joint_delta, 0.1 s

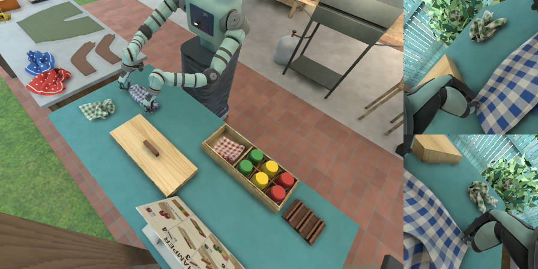R joints 57 24 -36 74 53 -90 68, 629 -117 808, -10 0 -100, 100 0 -10, 0, tips 13 35 102, 17 47 104, 3 48 104. L joints 58 19 -32 68 52 -92 65, 630 103 800, -15 -1 -99, -99 0 15, 1, tips 14 -34 102, 17 -48 104, 3 -48 104. Torso joints 219. Base. Camera 1006 773 1646, -45 -33 -83, -68 73 7

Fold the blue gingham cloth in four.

R500500500500500500500501t501504499i499496499m500498499 L504499501494501502496530t499518502i501486501m500486501
